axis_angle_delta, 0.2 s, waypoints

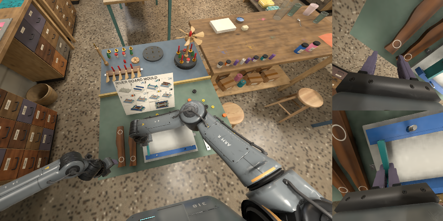R 354 102 886, 0 0 -100, 0 -100 0, 11. L 237 326 952, 0 0 -100, 50 -86 0, 54. Base. Head -12 67. Camera 217 -12 1706, 38 -8 -92, -20 -98 0

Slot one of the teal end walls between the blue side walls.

right position: 0.0 0.0 -1.6; rotation: -0.42 -0.74 0.53 0.1; gripper: 0.0
left position: 0.0 0.0 0.0
base: 0.0 0.0 0.0
